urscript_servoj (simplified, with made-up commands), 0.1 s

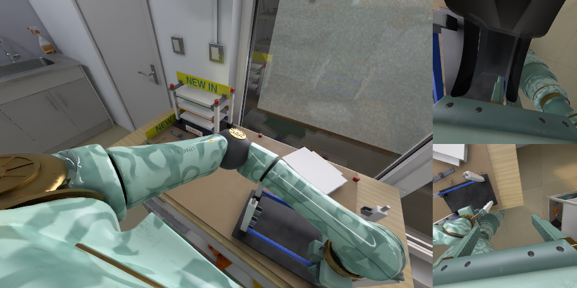R joints 136 68 -110 127 156 -120 98, 324 -298 411, 0 0 -100, 0 -100 0, 110. L joints 73 -10 -100 88 102 -100 46, 297 -126 125, 0 0 -100, -100 -8 0, 7. Torso joints 452. Base. Head 34 45. Camera 100 46 641, 58 40 -71, 57 -82 0
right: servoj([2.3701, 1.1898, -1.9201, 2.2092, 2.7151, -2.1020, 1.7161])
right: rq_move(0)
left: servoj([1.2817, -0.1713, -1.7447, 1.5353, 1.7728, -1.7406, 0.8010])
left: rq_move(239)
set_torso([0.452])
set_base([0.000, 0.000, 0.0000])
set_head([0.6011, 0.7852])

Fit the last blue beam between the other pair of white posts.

left: servoj([1.2845, -0.1728, -1.7434, 1.5159, 1.7854, -1.7426, 0.8094])
left: rq_move(255)
